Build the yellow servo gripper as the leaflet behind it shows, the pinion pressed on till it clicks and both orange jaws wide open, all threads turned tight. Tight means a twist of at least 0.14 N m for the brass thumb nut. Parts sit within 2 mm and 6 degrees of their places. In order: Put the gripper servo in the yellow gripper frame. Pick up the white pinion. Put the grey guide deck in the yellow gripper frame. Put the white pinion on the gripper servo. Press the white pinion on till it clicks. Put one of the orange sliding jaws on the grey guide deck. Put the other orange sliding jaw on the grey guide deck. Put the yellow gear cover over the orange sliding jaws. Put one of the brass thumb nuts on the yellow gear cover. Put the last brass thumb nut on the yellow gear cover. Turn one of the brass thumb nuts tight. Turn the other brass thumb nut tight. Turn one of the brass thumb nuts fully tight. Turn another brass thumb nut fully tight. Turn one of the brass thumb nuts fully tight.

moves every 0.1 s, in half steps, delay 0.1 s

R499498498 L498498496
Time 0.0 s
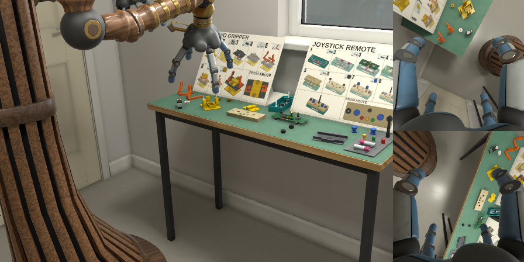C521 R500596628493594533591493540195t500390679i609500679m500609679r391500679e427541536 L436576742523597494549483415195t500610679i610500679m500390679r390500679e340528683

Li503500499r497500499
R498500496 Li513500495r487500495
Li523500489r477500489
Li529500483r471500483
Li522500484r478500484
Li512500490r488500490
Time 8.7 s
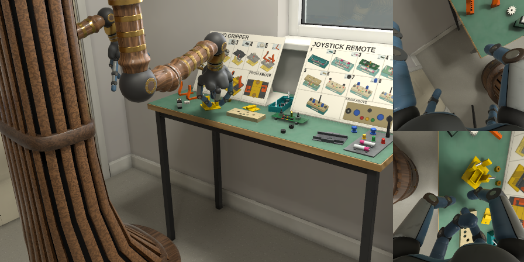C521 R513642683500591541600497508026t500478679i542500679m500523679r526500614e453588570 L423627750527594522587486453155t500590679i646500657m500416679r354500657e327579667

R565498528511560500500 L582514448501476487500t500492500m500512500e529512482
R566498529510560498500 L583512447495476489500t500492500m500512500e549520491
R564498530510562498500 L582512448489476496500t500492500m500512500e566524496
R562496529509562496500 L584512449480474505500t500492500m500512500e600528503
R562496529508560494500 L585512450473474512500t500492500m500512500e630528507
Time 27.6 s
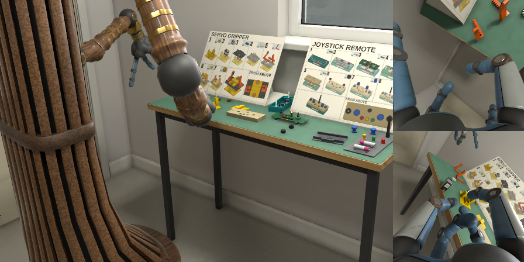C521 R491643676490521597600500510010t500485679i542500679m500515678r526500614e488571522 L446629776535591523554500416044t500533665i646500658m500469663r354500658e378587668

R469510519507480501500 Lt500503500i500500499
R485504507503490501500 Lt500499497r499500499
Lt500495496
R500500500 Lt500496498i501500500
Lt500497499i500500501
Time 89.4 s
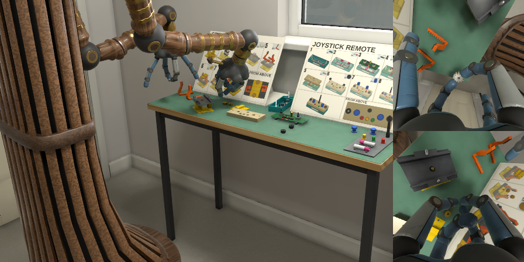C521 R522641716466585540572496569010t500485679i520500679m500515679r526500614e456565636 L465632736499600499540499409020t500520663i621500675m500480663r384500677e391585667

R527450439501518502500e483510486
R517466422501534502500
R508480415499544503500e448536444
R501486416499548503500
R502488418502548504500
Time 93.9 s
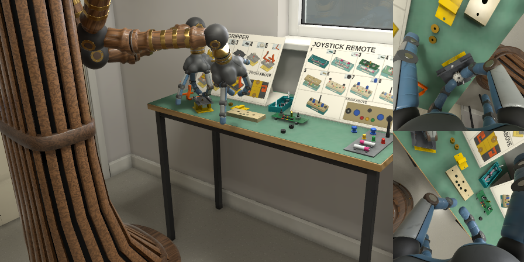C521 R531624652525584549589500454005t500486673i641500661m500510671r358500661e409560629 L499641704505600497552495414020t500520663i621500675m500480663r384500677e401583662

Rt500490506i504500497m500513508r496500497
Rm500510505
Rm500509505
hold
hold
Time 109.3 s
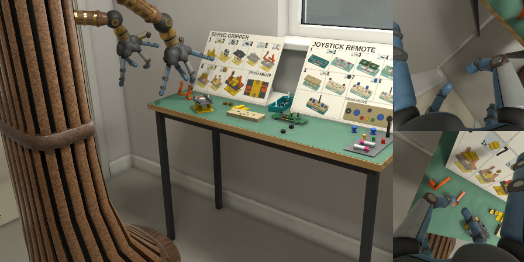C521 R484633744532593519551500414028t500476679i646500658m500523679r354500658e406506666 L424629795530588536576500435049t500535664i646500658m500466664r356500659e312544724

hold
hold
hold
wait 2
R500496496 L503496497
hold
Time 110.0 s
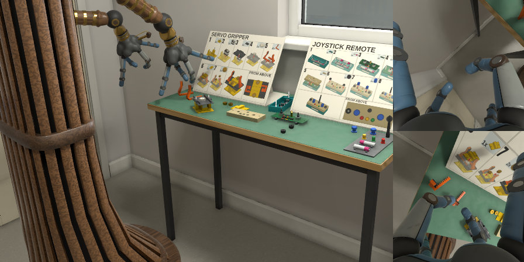C521 R484633744532593519552500414028t500476679i646500658m500523679r354500658e406506666 L424629795530588536576500435049t500535664i646500658m500466664r356500659e312544724

R501498497
hold
hold
Re500514496
Re493532485
R500498496e487548477
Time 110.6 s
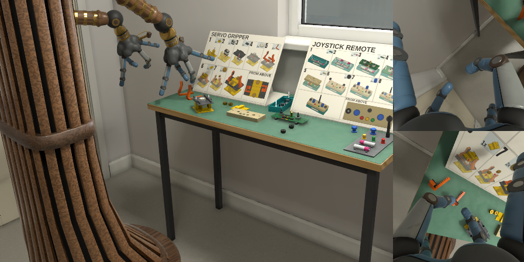C521 R484633744532593519551500414028t500476679i646500658m500523679r354500658e405507666 L425628795530588536576500435049t500535664i646500658m500466664r356500659e312544724

Re490558474
Re490556469
Re498556472
Re500556471
Re505556472
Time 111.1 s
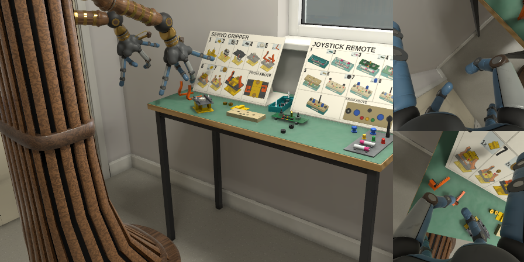C521 R484633744532593519551500414028t500476679i646500658m500523679r354500658e402521658 L425628795530588536576500435049t500535664i646500658m500466664r356500659e312544724

Re508556470
Re513556470
Re516554473
Re519552474
Re523550474
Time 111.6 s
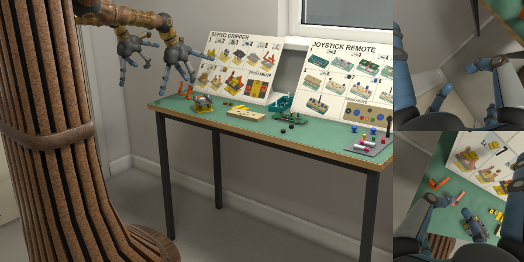C521 R484633744532593519551500414028t500476679i646500658m500523679r354500658e403536650 L425628795530588536576500435049t500535664i646500658m500466664r356500659e312544724

Re526548475
Re530546475
Re533544476
Re535542480
R501498497e537540481
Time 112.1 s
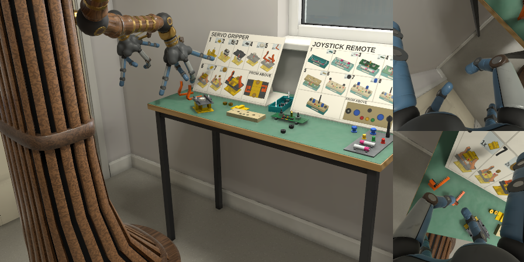C521 R484633744532593519551500414028t500476679i646500658m500523679r354500658e409549642 L425628795530588536576500435049t500535664i646500658m500466664r356500659e312544724

Re538536483
Re539532484
Re542530485
Re542526485
Re541524488
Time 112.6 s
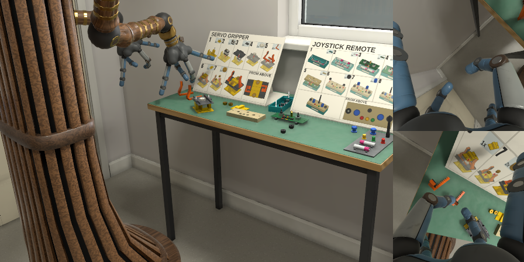C521 R484633744532593519551500414028t500476679i646500658m500523679r354500658e419560635 L425628795530588536576500435049t500535664i646500658m500466664r356500659e312544724

Re540522491
Re541520493
Re541516493
Re540514495
Re540512495
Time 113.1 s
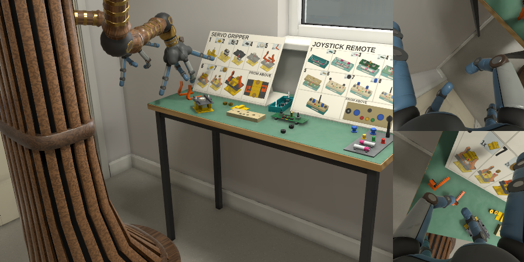C521 R484633744532593519551500414028t500476679i646500658m500523679r354500658e430566631 L425628795530588536576500435049t500535664i646500658m500466664r356500659e312544724

Re538510496
Re537508499
Re537506499
Re535506500
Re527504501
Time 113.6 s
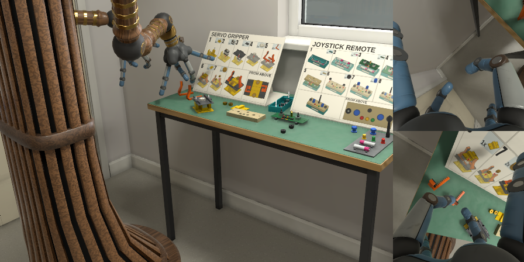C521 R484633744532593519552500414028t500476679i646500658m500523679r354500658e440570628 L425628795530588536576500435049t500535664i646500658m500466664r356500659e312544724

hold
hold
hold
R499504498
R499512498
R499522498
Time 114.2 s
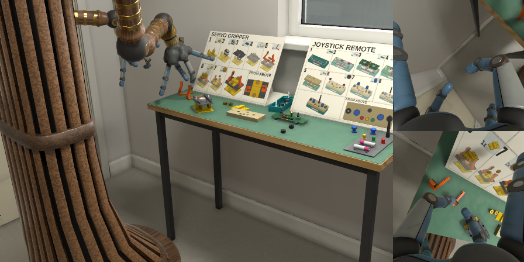C521 R484633744532593519552500414028t500476679i646500658m500523679r354500658e443571627 L425628795530588536576500435049t500535664i646500658m500466664r356500659e312544724

R497526499
R498524496
R498520496
R499514498
R499506498
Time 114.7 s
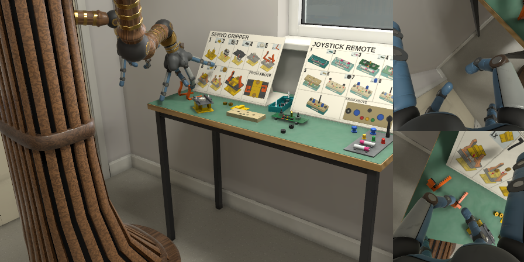C521 R484640744532593519552500414028t500476679i646500658m500523679r354500658e444571627 L425628795530588536576500435049t500535664i646500658m500466664r356500659e312544724

hold
hold
hold
Rt500505500m500495500
hold
Rt500506500m500495500
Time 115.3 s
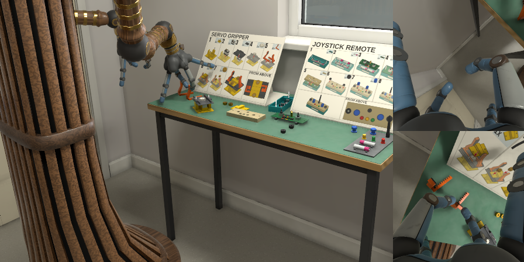C521 R484641744532593520552500414023t500478679i646500658m500522679r354500658e444571627 L425628795530588536576500435049t500535664i646500658m500466664r356500659e312544724

Rt500505500m500494500
Rt500505500m500495500
Rt500506500m500494500
Rt500503498m500496497
Rt500505496i497500502m500491494r503500502
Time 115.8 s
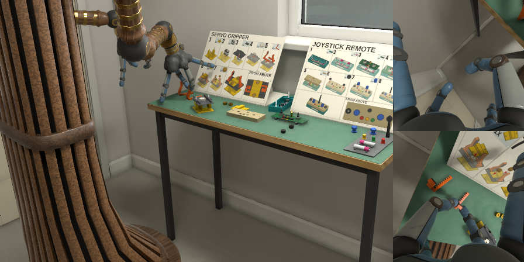C521 R484641744532593520552500414011t500485680i646500658m500516680r354500658e444571627 L425628795530588536576500435049t500535664i646500658m500466664r356500659e312544724

Rt500507495i492500506m500488492r507500506
R501498497i492500506r508500506
Ri492500506r508500506
Ri492500506r508500506
Ri492500505r508500505
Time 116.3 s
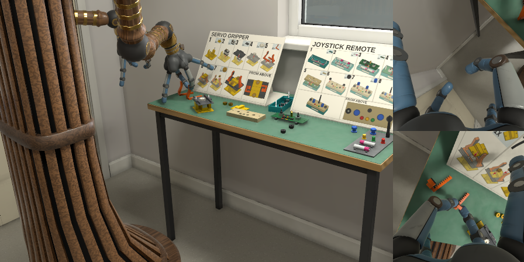C521 R484641744532593520552500414009t500485678i636500665m500514678r364500666e444571627 L425628795530588536576500435049t500535664i646500658m500466664r356500659e312544724

Ri492500505r508500505
Ri492500505r508500505
R501494497t500508496i492500505m500490495r508500505
R501486497i491500505r509500505
R501470493500496500500i492500504
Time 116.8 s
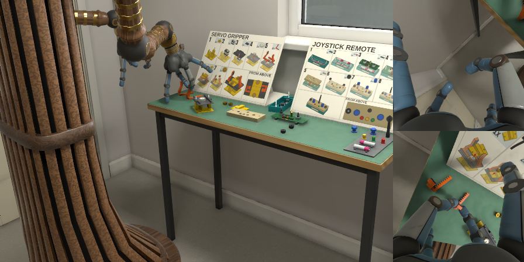C521 R484641744532593520552500414009t500486678i624500673m500515678r376500673e444571627 L425628795530588536576500435049t500535664i646500658m500466664r356500659e312544724

R502450486500492500500
R507432477500484500500t500507496i496500502m500489494r503500501
R513422466500476500500
R520430452500466500500r503500501
R525450438500456500500
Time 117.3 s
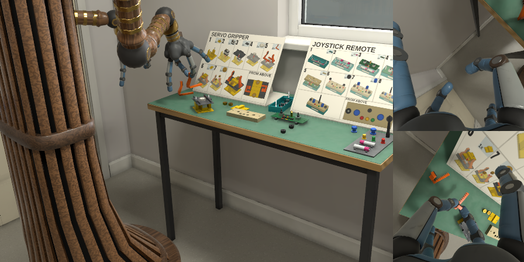C521 R485624739528593525565501424009t500486678i616500677m500515679r383500676e445574621 L425628795530588536576500435049t500535664i646500658m500466664r356500659e312544724

R529472428500446500500
R534490419501440502500
R536498415499436503500
R535500414499436503500
R534502414499436503500
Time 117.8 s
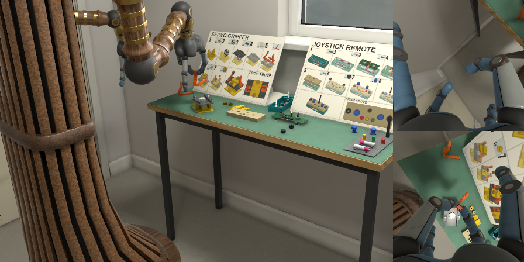C521 R493619718511593536595501469009t500486678i616500677m500515679r384500677e452583600 L425628795530588536576500435049t500535664i646500658m500466664r356500659e312544724

R535506416499436503500
R533516423500440504500
R529530432500448504500
R522534451499464503500
R512526473500480500500
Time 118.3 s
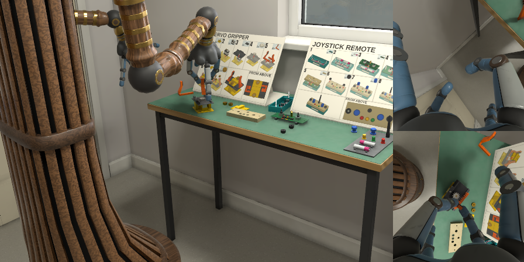C521 R500624698488592536597503524009t500486678i616500677m500515679r384500677e457586586 L425628795530588536576500435049t500535664i646500658m500466664r356500659e312544725

R505516487500492500500
hold
hold
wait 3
R499500498
R499502498501502497500
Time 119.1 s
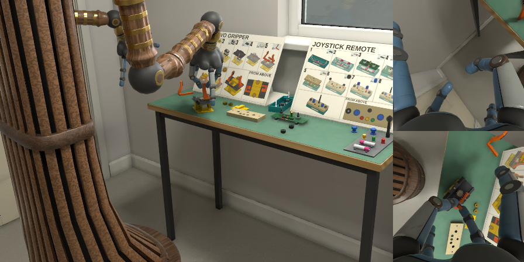C521 R501627696486592536596503529009t500486678i616500677m500515679r384500677e458586584 L425628795530588536576500435049t500535664i646500658m500466664r356500659e312544725

R499504498
R498506496501502497500
R499508498501502497500
R499510498
R501510497
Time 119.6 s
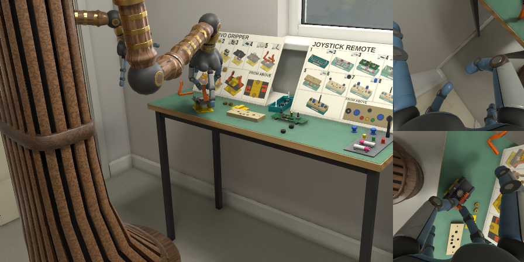C521 R501628696488593536596501528009t500486678i616500677m500515679r384500677e457586583 L425628795530588536576500435049t500535664i646500658m500466664r356500659e312544725

R501508497
R500508496
R498506496
R499502498
hold
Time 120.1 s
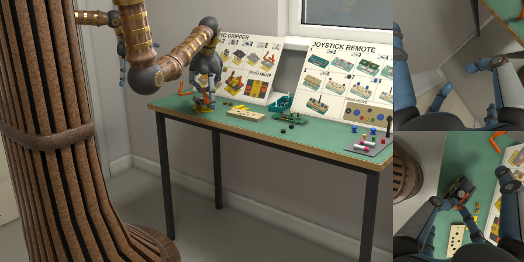C521 R501631696489593536596501528009t500486678i616500677m500515679r384500677e457587582 L425628795530588536576500435049t500535664i646500658m500466664r356500659e312544725

R501500497
hold
hold
hold
hold
